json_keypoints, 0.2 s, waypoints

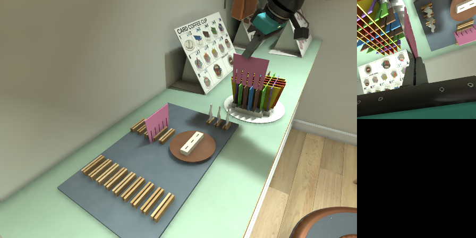R 533 -235 250, 45 -20 -87, 41 91 0, 2. Camera 502 420 462, 31 -76 -57, -94 -34 -5
{"arm": {"points": [479.0, -210.8, 353.9, 528.8, -244.5, 249.5, 537.7, -224.7, 249.6]}}

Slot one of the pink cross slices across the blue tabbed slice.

{"arm": {"points": [461.7, -261.3, 351.2, 517.7, -285.0, 247.3, 522.5, -265.3, 247.4]}}
